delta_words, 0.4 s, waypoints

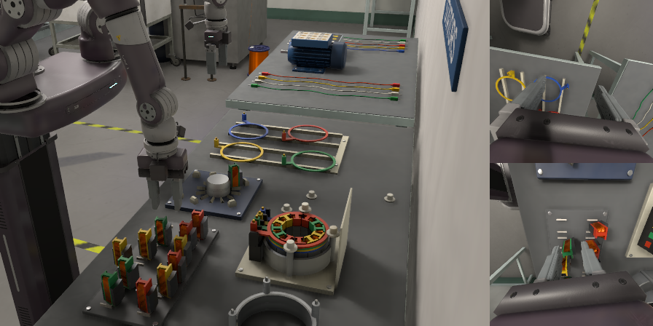R -173 590 963, 1 100 0, 99 -1 -10, 38. L -94 497 1669, 0 100 0, 30 0 95, 94. Base. Camera 687, 0 46 89, 100 1 0

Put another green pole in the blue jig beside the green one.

R left 15 down 8 near 26 cw 4 L tipaway 0 B500500500
